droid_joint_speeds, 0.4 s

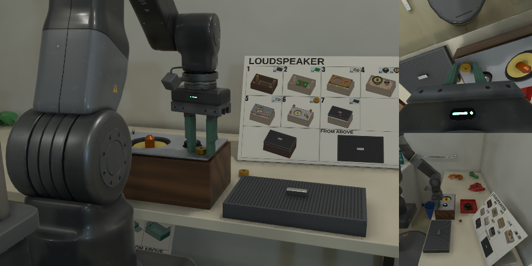R joints -2 23 110 0 47 -165, 413 -51 122, 0 0 -100, 23 97 0, 34. Torso joints 411. Base. Camera -392 -328 381, 91 32 -26, 32 -95 -1

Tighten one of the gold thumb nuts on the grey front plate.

[-0.01, 0.00, 0.00, 0.00, 0.00, -0.01, 1.00, 0.000, 0.000, 0.000, 0.000]
